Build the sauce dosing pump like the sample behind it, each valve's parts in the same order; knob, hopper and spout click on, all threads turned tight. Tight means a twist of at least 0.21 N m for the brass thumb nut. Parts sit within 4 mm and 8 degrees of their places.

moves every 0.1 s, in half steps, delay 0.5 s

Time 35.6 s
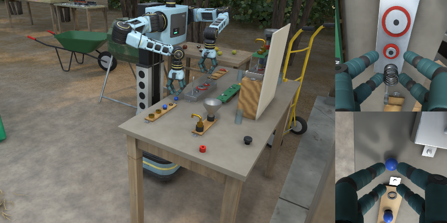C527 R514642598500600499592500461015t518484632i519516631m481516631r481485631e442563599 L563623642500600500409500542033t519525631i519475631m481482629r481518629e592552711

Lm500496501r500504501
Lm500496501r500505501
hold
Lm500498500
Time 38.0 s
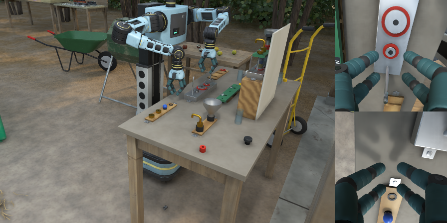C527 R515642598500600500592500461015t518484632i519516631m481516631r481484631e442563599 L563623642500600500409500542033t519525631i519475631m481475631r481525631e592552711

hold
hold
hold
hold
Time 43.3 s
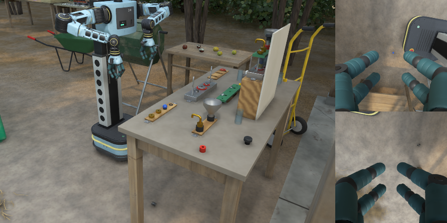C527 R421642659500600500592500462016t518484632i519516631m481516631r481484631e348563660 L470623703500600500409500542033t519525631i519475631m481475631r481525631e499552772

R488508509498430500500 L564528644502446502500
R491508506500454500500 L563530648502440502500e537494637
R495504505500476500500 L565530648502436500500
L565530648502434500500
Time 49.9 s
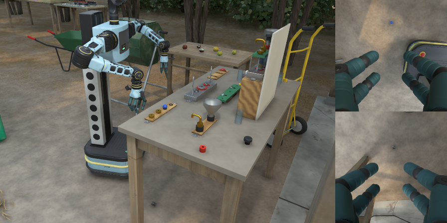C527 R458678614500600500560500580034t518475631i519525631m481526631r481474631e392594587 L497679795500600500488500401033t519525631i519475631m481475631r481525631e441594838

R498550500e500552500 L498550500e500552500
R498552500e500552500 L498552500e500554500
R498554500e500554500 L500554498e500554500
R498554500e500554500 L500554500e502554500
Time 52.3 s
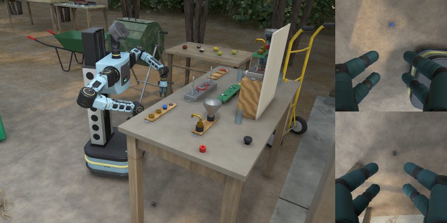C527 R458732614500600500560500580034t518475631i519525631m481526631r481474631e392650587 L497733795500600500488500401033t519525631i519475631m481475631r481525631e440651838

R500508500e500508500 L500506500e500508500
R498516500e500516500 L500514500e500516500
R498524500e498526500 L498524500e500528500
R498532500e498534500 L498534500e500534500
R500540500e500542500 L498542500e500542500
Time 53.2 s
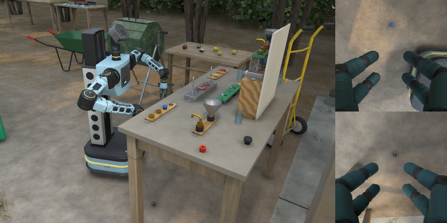C527 R458737614500600500560500580034t518475631i519525631m481526631r481474631e392653587 L497737795500600500488500401033t519525631i519475631m481475631r481525631e440654838

R498552500e502548500 L500550498e502548500
R500546500e500548500 L500546498e500550500
R500546500e500550500 L498546500e498550500
R500548500e500550500 L500548500e498550500
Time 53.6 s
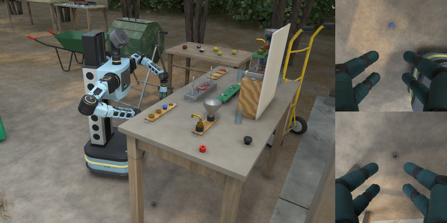C527 R458746614500600500560500580034t518475631i519525631m481526631r481474631e392661587 L497746795500600500488500401033t519525631i519475631m481475631r481525631e440661838

R498552500e500550500 L498550500e500550500
R498550500e500550500 L500550500e500550500
R498550500e500550500 L500550500e500550500
R500548500e500550500 L500550500e500550500
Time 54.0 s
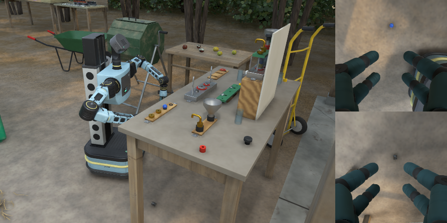C527 R458755614500600500560500580034t518475631i519525631m481526631r481474631e393669587 L497755795500600500488500401033t519525631i519475631m481475631r481525631e441670838

R500548500e500550500 L498548500e500548500
R500546500e500548500 L498546500e500548500
R498546500e500548500 L498546500e500548500
R498548500e500548500 L500546500e500548500
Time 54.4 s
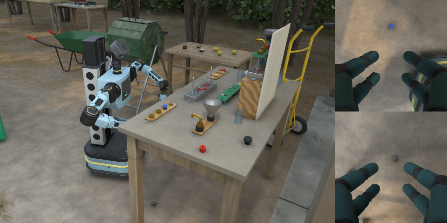C527 R458764614500600500560500580034t518475631i519525631m481526631r481474631e393678587 L497764795500600500488500401033t519525631i519475631m481475631r481525631e441679838

R498548500e500550500 L500548500e500550500
R500550500e500550500 L500550500e500550500
R500550500e500550500 L498550500e500550500
R500550500e500550500 L498548500e500550500
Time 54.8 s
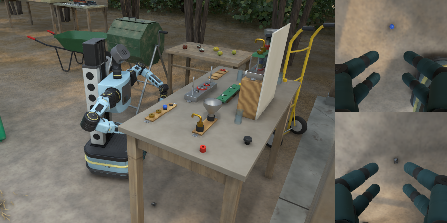C527 R458772614500600500560500580034t518475631i519525631m481526631r481474631e393687587 L497773795500600500488500401033t519525631i519475631m481475631r481525631e441687838

R500548500e498550500 L500546500e498550500
R498550500e500550500 L500550500e500550500
R498548500e500548500 L500550500e500550500
R498546500e500548500 L498548500e500548500
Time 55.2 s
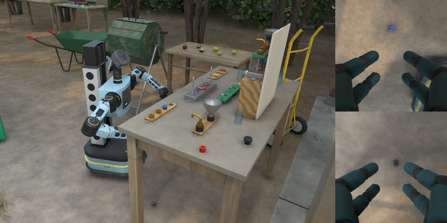C527 R458781614500600500560500580034t518475631i519525631m481526631r481474631e392695587 L497781795500600500488500401033t519525631i519475631m481475631r481525631e441696838

R500546500e500548500 L498546500e500548500
R500548500e500550500 L498548500e500548500
R500550500e500550500 L500548500e500550500
R500548500e500550500 L500548500e500550500
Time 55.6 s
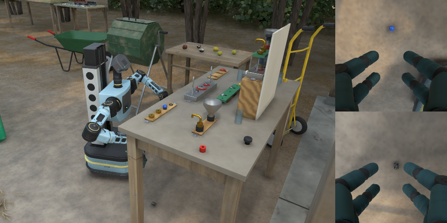C527 R458790614500600500560500580034t518475631i519525631m481526631r481474631e393704587 L497790795500600500488500401033t519525631i519475631m481475631r481525631e441705838

R500548500e500550500 L500550500e500550500
R498548500e500550500 L500550500e500550500
R498548500e498550500 L500548500e500550500
R498548500e498550500 L500546500e498550500
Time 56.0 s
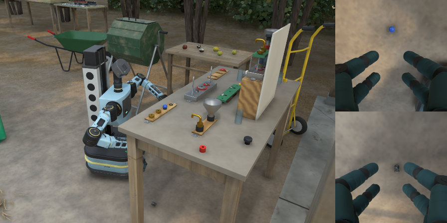C527 R458798614500600500560500580034t518475631i519525631m481526631r481474631e393713587 L497799795500600500488500401033t519525631i519475631m481475631r481525631e441714838

R500550500e500550500 L498548500e500550500
R500550500e500550500 L498548500e500550500
R500544500e498550500 L500544500e498550500
R500536500e494550501 L500536500e494552501
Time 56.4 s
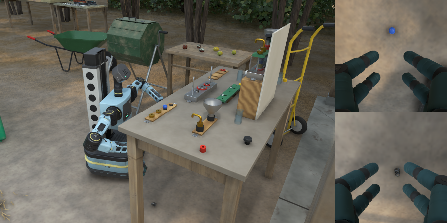C527 R458807614500600500560500580034t518475631i519525631m481526631r481474631e393722587 L497808795500600500488500401033t519525631i519475631m481475631r481525631e441722838

R500526500e494540501 L500528500e494540501
R500518500e498526500 L500518500e498526500
R500510500 L500510500
hold
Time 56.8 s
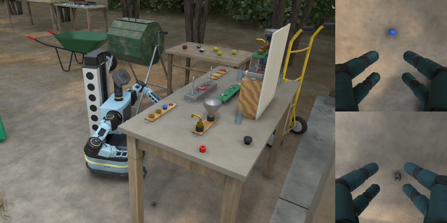C527 R458816614500600500560500580034t518475631i519525631m481526631r481474631e392730587 L497816795500600500488500401033t519525631i519475631m481475631r481525631e441731838

hold
hold
R509514496 L500520500
R523532491500498500500 L500542500
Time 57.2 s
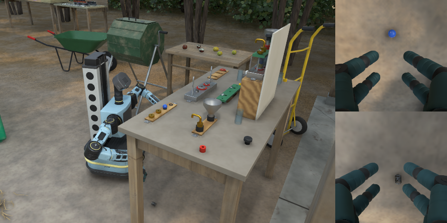C527 R458820614500600500560500580034t518475631i519525631m481526631r481474631e392738587 L497821795500600500488500401033t519525631i519475631m481475631r481525631e440739838

R540554486500496500500 L500570498
R554568483500494500500 L502586498
R561576481500492500500 L502588498
R561578479500492498500 L502578498
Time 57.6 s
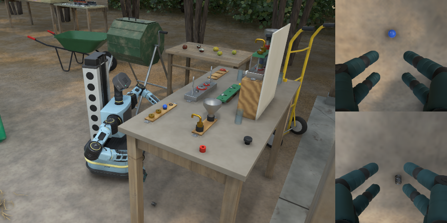C527 R458821614500600500560500580034t518475631i519525631m481526631r481474631e392738587 L497821795500600500488500401033t519525631i519475631m481475631r481525631e440739838

R553570481500492498500 L500560498
R546558484500494498500 L500544498
R534542489 L498526500e511512492
R525530493500498498500 L500514500e504510497
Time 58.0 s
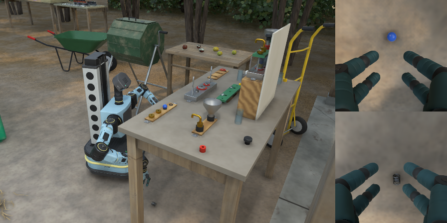C527 R465831611499600500558500581034t518475631i519525631m481526631r481474631e401738586 L497834795500600500488500401033t519525631i519475631m481475631r481525631e446739837

R515518495 L500506500
R509510496
hold
hold
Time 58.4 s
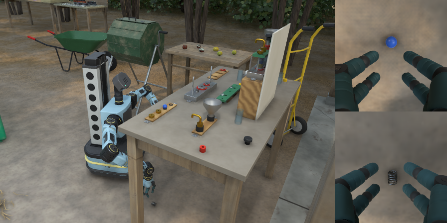C527 R474843608499600500554500584034t518475631i519525631m481526631r481474631e416741587 L498844795500600500488500401033t519525631i519475631m481475631r481525631e454740834

hold
hold
hold
hold
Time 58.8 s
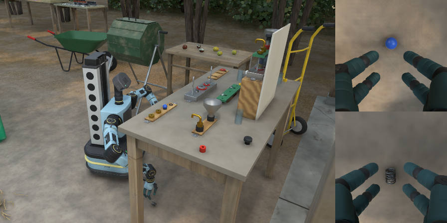C527 R477846607500600500554500584034t518475631i519525631m481526631r481474631e421743588 L498846795500600500488500401033t519525631i519475631m481475631r481525631e454741834

L502500500
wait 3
R502520500 L498520500
R505542497500498500500e533510510 L496542501
R505562495e540522514 L496562501
R505566495e538532517 L496568501
R502558498e521538514 L498560500
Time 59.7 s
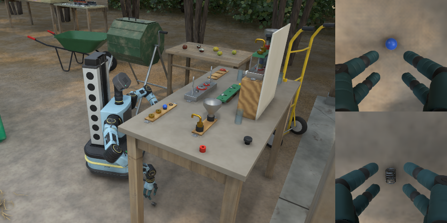C527 R477846607500600500554500584034t518475631i519525631m481526631r481474631e421743588 L498846795500600500488500401033t519525631i519475631m481475631r481525631e455741834

R502546500 L498548500
R500528498 L500530500
R500516500 L500516500
L500506500
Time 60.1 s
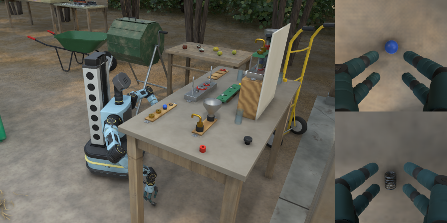C527 R478854606500600500553500585034t518475631i519525631m481526631r481474631e425744589 L497853795500600500488500401033t519525631i519475631m481475631r481525631e458743832

hold
hold
Rt500506500i500495500m500494500r500505500 Lt500495500i500505500m500505500r500495500
hold
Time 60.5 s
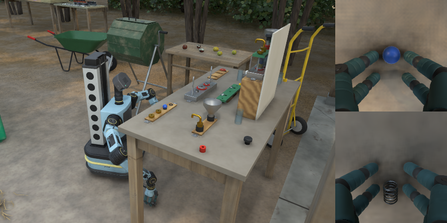C527 R478861606500600500553500585034t518475631i519525631m481526631r481474631e429750592 L497861795500600500488500401033t519525631i519475631m481475631r481525631e463747829

Rt500506500i500495500r500505500 Lt500495500i500505500r500495500
Rt500506500i500495500m500494500r500505500 Lt500495500i500505500m500505500r500495500
Ri500495500m500495500r500505500 Lt500498500i500502500m500502500r500498500
Rt500502499i500499499m500498499r500502499 Lt500497499i500505499m500505499r500495499
Rt500503498i500495498m500494497r500506497 Lt500494498i500510497m500509497r500491497
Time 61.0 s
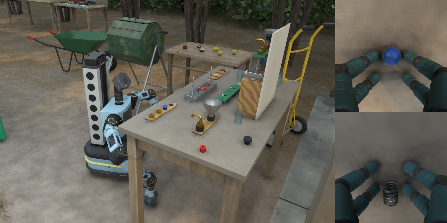C527 R478862606500600500553500585033t518476631i519525631m481525631r481475631e429750592 L497862795500600500488500401032t519524631i519476631m481476631r481524631e464747828

Rt501500500i500498501m500497500r500504500 Lt500492497i500514495m500511496r500488496
Rt500500501i500498501m500496500r500505500 Li500513495
Rt500499501i500500501r500505500 Lt500491497i500514495m500507497r500493497
Rm500495499r500506499 Lm500504499
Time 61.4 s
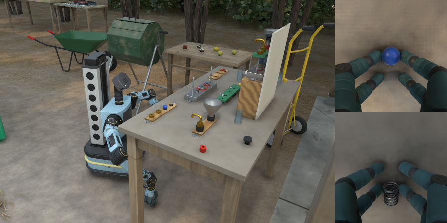C527 R478862606500600500553500585018t518484631i519518631m481519632r481480631e429750592 L497862795500600500488500401022t519519631i519480631m481482631r481518631e464747828

Rr500506499 Lt500491497r500498499
Rm500494499r500507499
hold
Rm500493498r500508498
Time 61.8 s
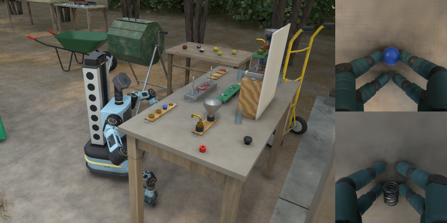C527 R478862606500600500553500585015t519485631i519516631m481518632r481481632e429750592 L497862795500600500488500401020t519518631i519482631m481491628r481508628e464747828

hold
R502500500m500492497r500508497
Rm500492497r500509497
Rm500491497
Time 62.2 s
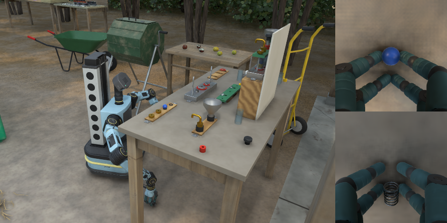C527 R478862606500600500553500585015t518484631i519516631m481518632r481482632e429750592 L497862795500600500488500401019t519518631i519482631m481493627r481507627e464747828

Rr500509497
Rm500490497
Rr500510496
Rm500489496
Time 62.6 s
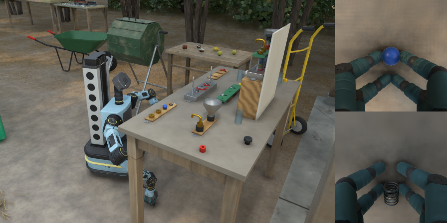C527 R479862606500600500553500585015t518484631i519516631m481518632r481482632e429750592 L497862795500600500488500401019t519518631i519482631m481493627r481507627e464747828

R500492500r500510496 L500492500
R500482500m500488496r500511496 L500480500
R500462500m500488496 L500462500
R498444500 L500444498
R493424504m500487496r500512496 L501426494
R485406505m500487495r500512495 L500408488
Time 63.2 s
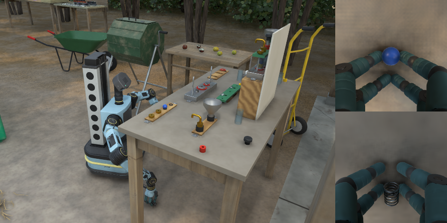C527 R479862606500600500553500585015t518484631i519516631m481518632r481483632e429750592 L497862795500600500488500401019t519518631i519482631m481493627r481507627e464747828

R478394511r500513495 L498396482
R474388513m500486495 L498388478
R470386514 L497386474
R468386515m500486495r500514495 L498386472
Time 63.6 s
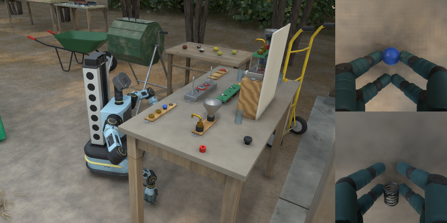C527 R479857606500600500553500585015t518484631i519516631m481518632r481482632e426748590 L497856795500600500488500401019t519518631i519482631m481493627r481507627e460745831

R464386516 L498386470
R465388517m500485495 L497386468
R465388517m500485494r500515494 L495386468
R465388517 L495386468
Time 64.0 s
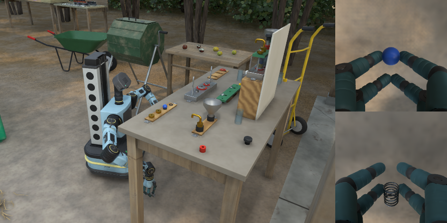C527 R475839608501600500553500585015t518484631i519516631m481517631r481483631e415741587 L497839792501600500488500401019t519518631i519482631m481493627r481507627e452740835

R465392517m500484494 L498390470
R467398517r500516494 L498396472
R470410514e471504508 L497410476
R476426511e479506506 L498424480
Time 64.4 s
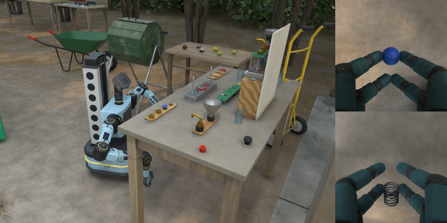C527 R470819611501600500553500585015t518484631i519516631m481517631r481483631e402737586 L497819787501600500488500401019t519518631i519482631m481493627r481507627e445737837

R481442508m500483494r500517494e487508505 L499442484
R485456507 L500456488
R489472504 L498472492
R495482503m500482493r500518493 L499484496
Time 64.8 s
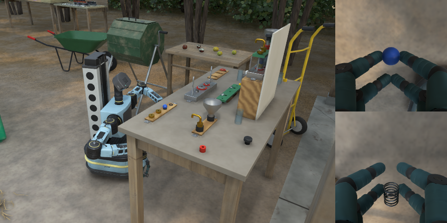C527 R464800614501600500553500585015t518484631i519516631m481517631r481483631e392736587 L496800782501600500488500401019t519518631i519482631m481493627r481507627e444736837

L500492498
hold
R498498500
Rm500481493r500519493
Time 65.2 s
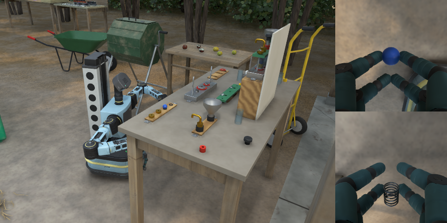C527 R460788615501600500553500585015t518484631i519516631m481517631r481483631e389737588 L496788779501600500488500401019t519518631i519482631m481493627r481507627e446735837

Rm500481492
hold
R500498500r500520492 L500498500
R500492500m500480492e502492500 L500492500e502494500
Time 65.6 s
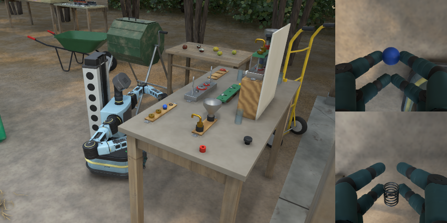C527 R459786616500600500553500585015t518484631i519516631m481517632r481483631e389737588 L496786778500600500488500401019t519518631i519482631m481493627r481507627e447735837

R500484500e502484500 L500484500e502486500
R500476500498500500500e502474500 L500474500e502476500
R498468500r500521492e502468500 L498468500e500466500
R498460500m500479491r500521491e500460500 L498460500e500458500
R500450500e500454500 L498452500e500454500
R500444500r500521491e502452500 L500442500e502452500
R500442500r500522491e502452500 L500440500e502452500
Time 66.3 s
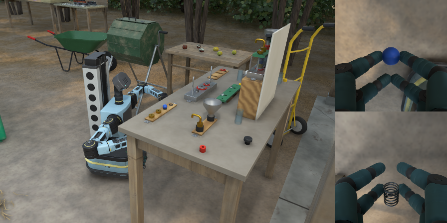C527 R459785616500600500553500585015t518484631i519516631m481517631r481483632e388736588 L496785778500600500488500401019t519518631i519482631m481493627r481507627e447734837

R500446500m500478491e500452500 L500446500e502452500
R500450500e500452500 L498452500e502452500
R500452500r500522490e500452500 L498454500e502452500
R498450500m500478490e500452500 L500450500e502452500
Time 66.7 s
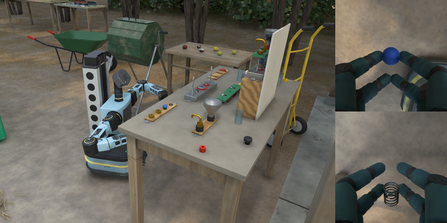C527 R459778616500600500553501585015t518484631i519516631m481517631r481483632e389729588 L496778778500600500488500401019t519518631i519482631m481493627r481507627e447727837

R498452500m500477490r500523490e500452500 L500452500e502452500
R498452500e500452500 L500450500e502452500
R500452500e500452500 L498452500e500452500
R500452500e500452500 L498452500e500452500
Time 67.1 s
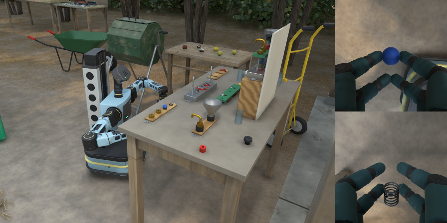C527 R459768616500600500553501585015t518484631i519516631m481517631r481483632e389721588 L496768778500600500488500401019t519518631i519482631m481493627r481507627e447719837

R500454500e500452500 L498454500e500452500
R500450500m500476489r500524489e500452500 L500450500e502452500
R498452500e500452500 L500452500e502452500
R498448500e500452500 L500450500e502452500
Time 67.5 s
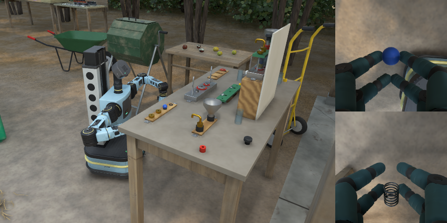C527 R459760616500600500553501585015t518484631i519516631m481517631r481483631e389712588 L496760778500600500488500401019t519518631i519482631m481493627r481507627e447710837

R498454500e500452500 L498454500e500452500
R500450500m500475489e500452500 L498450500e500452500
R500454500r500525489e500452500 L498454500e500452500
R500450500m500475488r500525488e500452500 L500448500e502452500
